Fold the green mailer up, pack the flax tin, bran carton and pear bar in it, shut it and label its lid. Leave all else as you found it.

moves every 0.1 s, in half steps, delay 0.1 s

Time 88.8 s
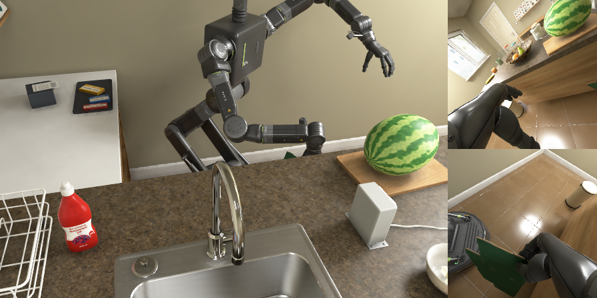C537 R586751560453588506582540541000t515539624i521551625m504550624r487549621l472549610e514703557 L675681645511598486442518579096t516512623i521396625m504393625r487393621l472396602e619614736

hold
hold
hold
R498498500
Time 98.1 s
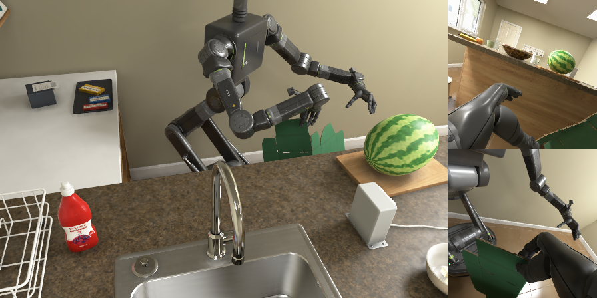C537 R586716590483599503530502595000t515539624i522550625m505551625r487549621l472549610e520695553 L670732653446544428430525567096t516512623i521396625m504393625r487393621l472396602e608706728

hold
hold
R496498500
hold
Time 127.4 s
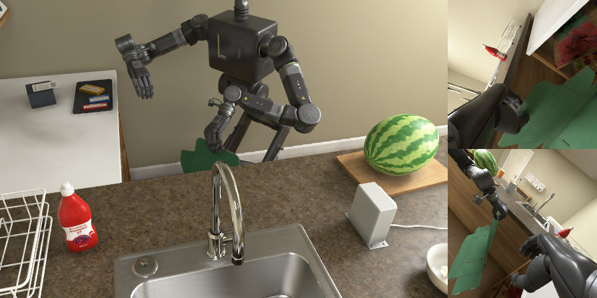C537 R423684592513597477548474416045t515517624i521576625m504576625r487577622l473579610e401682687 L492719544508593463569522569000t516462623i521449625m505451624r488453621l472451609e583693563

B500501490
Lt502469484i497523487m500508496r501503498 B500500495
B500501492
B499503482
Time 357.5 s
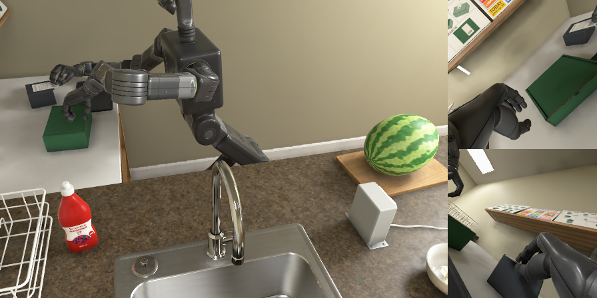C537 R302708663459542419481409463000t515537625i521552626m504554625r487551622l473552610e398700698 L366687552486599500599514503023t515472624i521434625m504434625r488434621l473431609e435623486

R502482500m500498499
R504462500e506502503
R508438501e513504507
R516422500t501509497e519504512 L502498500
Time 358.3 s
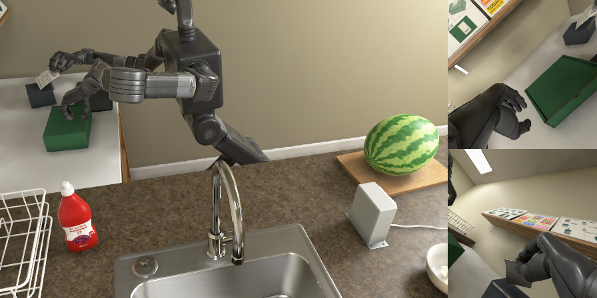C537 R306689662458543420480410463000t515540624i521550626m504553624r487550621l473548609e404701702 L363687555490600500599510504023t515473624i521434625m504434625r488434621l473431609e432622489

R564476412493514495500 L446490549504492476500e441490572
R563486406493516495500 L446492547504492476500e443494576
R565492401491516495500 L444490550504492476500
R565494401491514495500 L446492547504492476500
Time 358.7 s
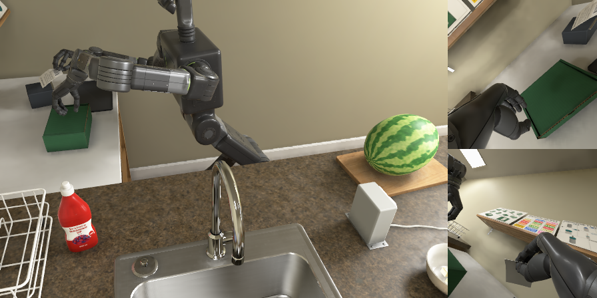C537 R317683647452541423473409468000t515540624i521550626m504553624r487550621l473548609e417706706 L353686564507600502599493510023t515473624i521434625m504434625r488434621l473431609e421620502

R563494402493514495500e539504510 L446490549504492478500
R561494404493514495500e524484524 L446492547504492478500
R563494404493516495500e503464536 L444492550504492478500
R563494404493516495500e476446540 L444492548504492478500e454548603
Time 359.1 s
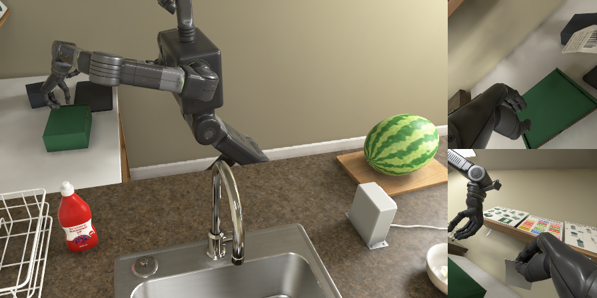C537 R329682628446540426467409475000t515540624i521550626m504553624r487550621l473548609e425707708 L343685574523597505596476515023t515473624i521434625m504434625r488434621l473431609e411623518

R558492412492514497500e455442532 L450492543504492480500e460556604
R547496425493512495500e449458513 L457494534502492482500e470552609
R540494440496510496500e457484494 L466498527503494486500
R527496463e475496492 L483498516501496492500
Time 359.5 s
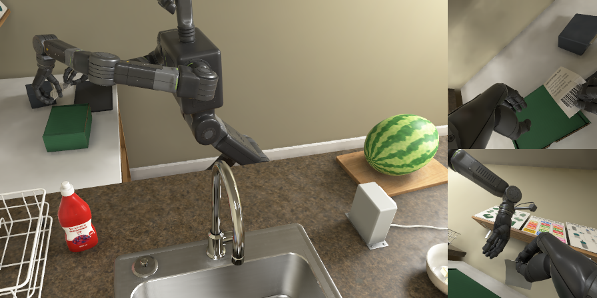C537 R340682611440538429462409483000t515540624i521550626m504553624r487550621l473548609e418697714 L333684583538592508590461519023t515473624i521434625m504434625r488434621l473431609e403633538

Re492500497
R504498496t502508497m500496498
hold
hold
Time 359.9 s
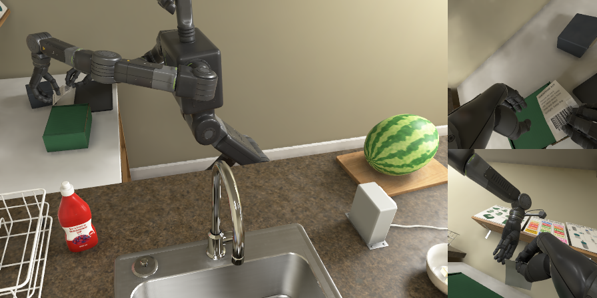C537 R343682606439539431460410485000t515540624i521550626m504552624r487550621l473548609e415696713 L331684585541591510588458521023t515473624i521434625m504434625r488434621l473431609e402635547

hold
hold
R502496500
R502496500
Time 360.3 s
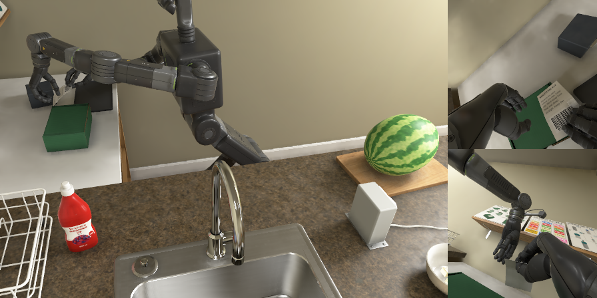C537 R342682606439539431460410485000t515539624i521550625m504552624r487550621l473548609e415696713 L331684585541591510588458521023t515473624i521434625m504434625r488434621l473431609e402635547

hold
hold
R508508475496504500500
R513518451492506499500
R518522434490506499500
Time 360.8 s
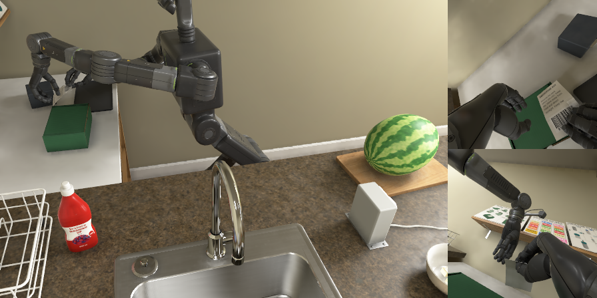C537 R343682605438538431460409486000t515539624i521550625m504552624r487550621l473548609e415698712 L331683585541591509588458521023t515473624i521434625m504434625r488434621l473431609e402635547

R518520432492506499500
R518522434492506499500
R518524438492506499500
R514526460
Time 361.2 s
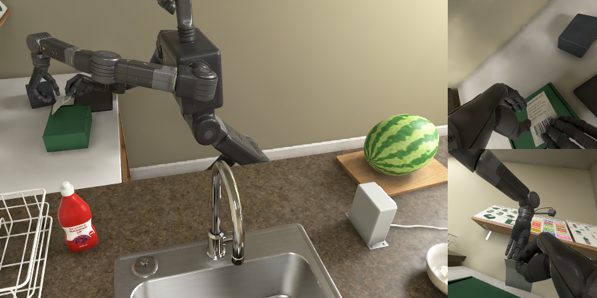C537 R345687593436534431459409493000t515539624i521550625m504552624r487550621l473548609e414711698 L331684585541591510588458521023t515473624i521434625m504434625r488434621l473431609e402635547

R510530483498502498500 L504500498
R512532499 L506514497500502500500
R516530502e540516496 L510534499500504500500
R518528502 L518548498500506500500
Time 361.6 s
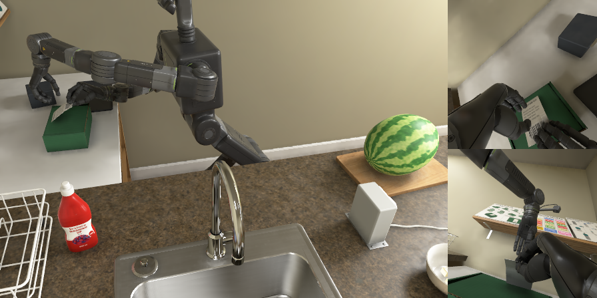C537 R347693588435533432458409496000t515539624i521550625m504552624r487550621l473548609e418717692 L331684585541591509588458520023t515473624i521434625m504434625r488434621l473431609e402636546

R518528502 L522552498
R518530500 L528552499e496536462
R514530501 L528546503e499532468
R510520501 L522530504
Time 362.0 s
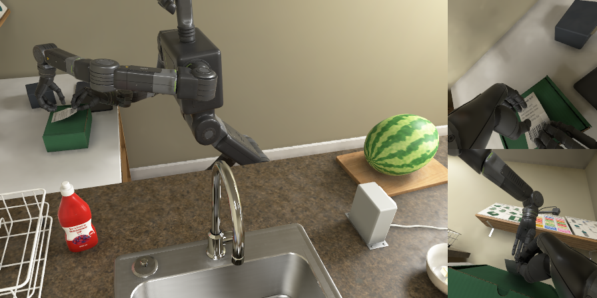C537 R351699588435533432458410496000t515539624i521550625m504552624r487550621l473548609e425720691 L335695585541591508589458518023t515473624i521434625m504434625r488434621l473431609e402641539

hold
Rt501507498m501496498
hold
hold
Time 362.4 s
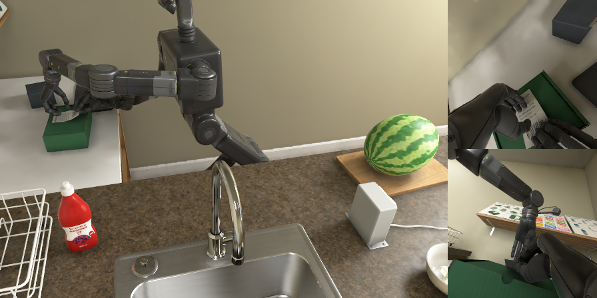C537 R352702588435533432458409496000t515539624i521550625m504551624r487550621l473548609e428720691 L337699586541591508589458518023t515473624i521434625m504434625r488434621l473431609e402643536

R502496502
R503496506
hold
R502498502
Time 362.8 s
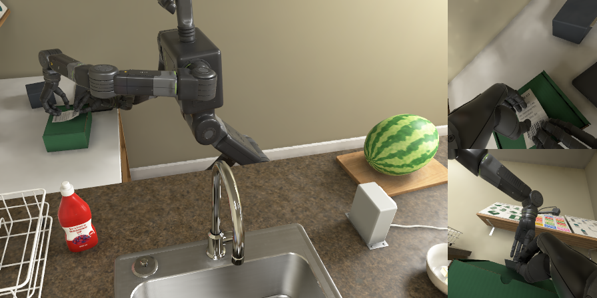C537 R352702589435533432458410496000t515539624i521550625m504551624r487550621l473548609e428720692 L337699586541591508589458518023t515473624i521434625m504434625r488434621l473431609e402643536

hold
hold
Rt501504499i500496499m500498499
Rt500501500i500499500m500499500
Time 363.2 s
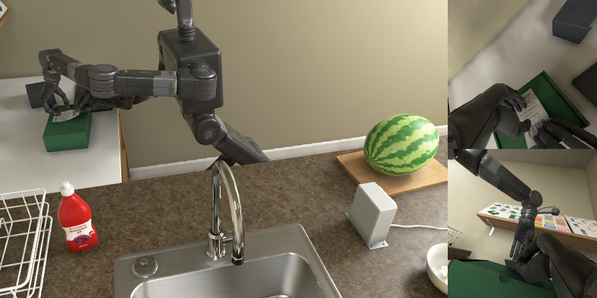C537 R352702589435533432458410496000t515539624i521550625m504551624r487550621l473548609e428720692 L337699586541591508589458518023t515473624i521434625m504434625r488434621l473431609e402643536

Rt500499500i500501500m500501500r500501500l500501500
Rt500498500i500503501m500502500r500502500l500502500
Rt500498500i500503500m500503500r500503500l500503500
Rt500497500i500503500m500503500r500504500l500504500
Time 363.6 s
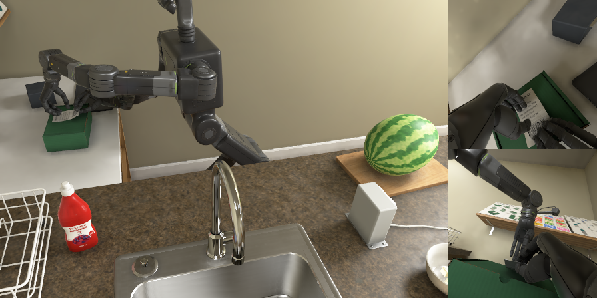C537 R352702589435533432458410496000t515537624i521551626m504552624r487551621l473549609e428720692 L337699586541591508589458518023t515473624i521434625m504434625r488434621l473431609e402643536

Rt500492500i500510500m500507501r500509500l499512501
Rt500492500m500507501r500509501l498512500
Rt500492500i500511500l500509500
Rt500495500i500503499l500504499
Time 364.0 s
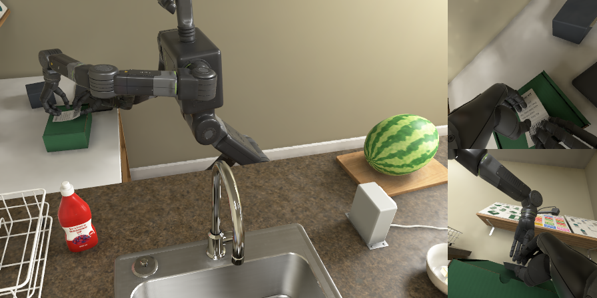C537 R352702589435533432458410496013t515530624i521559626m504559625r487559621l472560610e428720692 L337699586541591508589458518023t515473624i521434625m504434625r488434621l473431609e402643536

Rm500501500r500501500
Rr500501500
L502504500
L502512502
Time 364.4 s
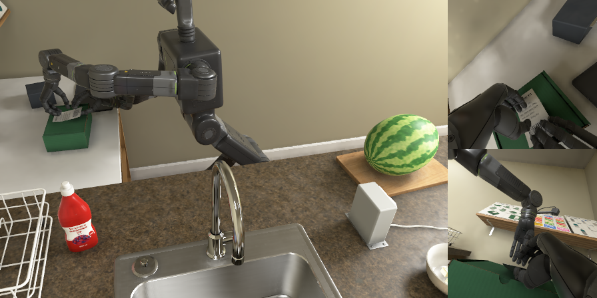C537 R351701589435533432458410496018t515529624i521561625m504561625r487562622l472564609e428720692 L337699586541591508589458518023t515473624i521434625m504434625r488434621l473431609e402643536

Rt500497501 L504520502
L504522502
Rt499498501 L504524502
L504524502
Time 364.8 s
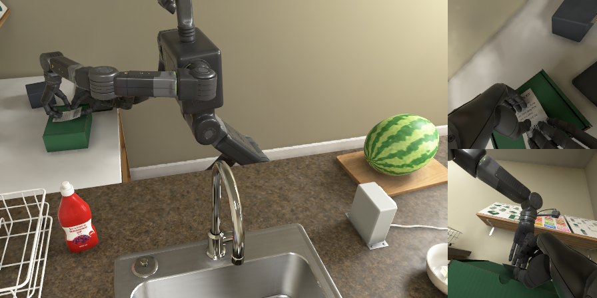C537 R351701590435533432458410496018t515528624i521561625m504561625r487562622l472564609e428720692 L337702586541591508589458518023t515473624i521434625m504434625r488434621l473431609e402645537

L504520502
Lm500498501
Li500495502m500496502
Rt500499500 Li500493502m500494502
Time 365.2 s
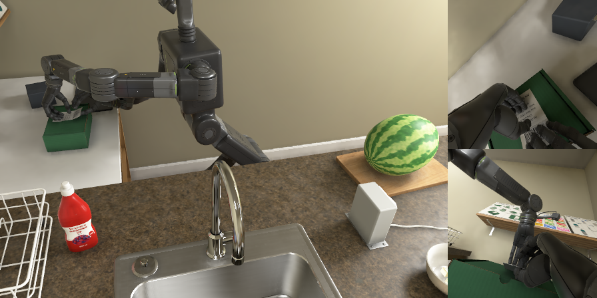C537 R352702589435533432458409496018t515528624i521561625m504561625r487562622l472564609e428720692 L337705586540591508589459518019t515472624i521439624m504438623r488434621l473431609e402647537

Li500492502m500494503
Li501491502m500493503
Li501490502m500492503
Li501489503m500491504
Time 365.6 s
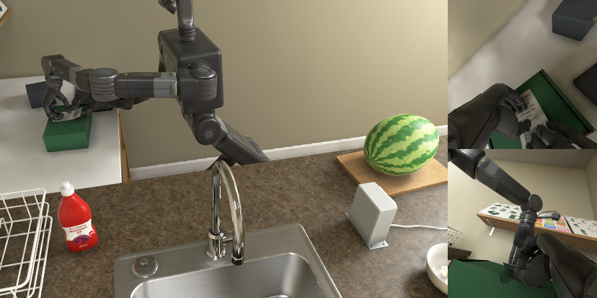C537 R352702589435533432458410496018t515529624i521561625m504561625r487562622l472564609e428720692 L337705586540591508589459518019t515472624i521439624m504438624r488434621l473431609e402647537

Rt501499500 Lm500491504
Li501488503m500490504
Li501487503
Lm500490503
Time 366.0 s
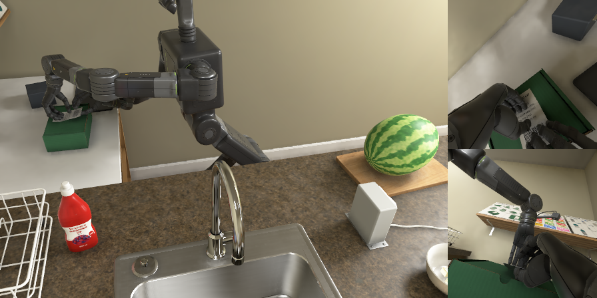C537 R352702590435533432458409496018t515529624i521561625m504561625r487562622l472564609e428720692 L337704586540591508589459518020t515472624i521438625m504437624r488434621l473431609e402646537

Rt501500501 Li501486503m500489504
L506512499
L510494501i501485502
L514480503m500489503
